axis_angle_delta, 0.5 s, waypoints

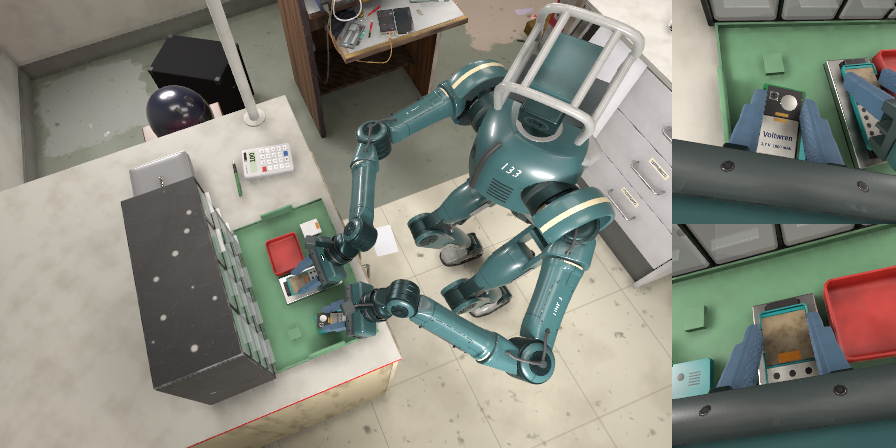R 663 72 42, 78 0 -63, 0 -100 0, 42. L 632 196 72, 73 -26 -63, -34 -94 0, 33. Base. Camera 640 474 1067, -10 -45 -89, -93 35 -7

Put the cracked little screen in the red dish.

right position: 0.4 -2.6 2.1; rotation: 0.40 0.91 -0.06 0.7; gripper: 3.2
left position: 0.0 0.0 0.0; gripper: 0.0
base: 0.0 0.0 0.0
